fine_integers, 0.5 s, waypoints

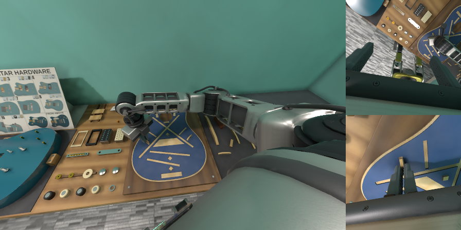R 410 -76 45, -4 -9 -100, 40 -91 6, 5. L 458 159 497, 0 0 -100, 0 -100 0, 110. Base. Head -31 46. Camera 109 -41 492, 59 -35 -72, -51 -86 0
41004,-7640,4480,30009,6263,-944,481,45828,15892,49657,-31415,0,-13,11000,0,0,0,-5390,8097

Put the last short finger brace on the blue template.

41034,-7479,3829,30124,6298,-951,0,45826,15892,49659,-31416,0,-11,11000,-3,1,0,-5372,8077
